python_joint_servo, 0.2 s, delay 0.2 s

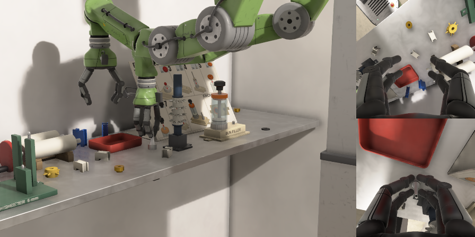R joints -13 32 32 20 149 101 -122, 623 -71 54, 0 0 -100, 25 -97 0, 2, tips 18 -8 147, 18 10 147, -18 13 147, -18 -11 147. L joints -7 26 36 49 122 146 1, 617 135 194, 0 0 -100, 60 80 0, 60, tips 18 38 147, 18 -38 147, -18 -37 147, -18 37 147. Torso joints 836. Base. Camera -535 1252 466, 60 -77 -20, -79 -61 0
right.servo_j([-0.229, 0.550, 0.562, 0.350, 2.598, 1.758, -2.136])
right.gripper.move(0.002)
right.move_thumb(0.018, -0.008, 0.147)
right.move_index(0.018, 0.010, 0.147)
right.move_middle(-0.018, 0.013, 0.147)
right.move_ring(-0.018, -0.011, 0.147)
left.servo_j([-0.116, 0.458, 0.636, 0.860, 2.121, 2.547, 0.026])
left.gripper.move(0.060)
left.move_thumb(0.018, 0.038, 0.147)
left.move_index(0.018, -0.038, 0.147)
left.move_middle(-0.018, -0.037, 0.147)
left.move_ring(-0.018, 0.037, 0.147)
torso.move(0.836)
base.move(0.000, 0.000, 0.000)

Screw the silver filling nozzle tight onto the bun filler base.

right.servo_j([-0.229, 0.551, 0.561, 0.350, 2.598, 1.757, -2.136])
right.gripper.move(0.000)
right.move_thumb(0.018, 0.003, 0.141)
right.move_index(0.018, -0.006, 0.139)
right.move_middle(-0.018, -0.002, 0.140)
right.move_ring(-0.018, 0.005, 0.139)
left.gripper.move(0.061)
left.move_thumb(0.018, 0.039, 0.147)
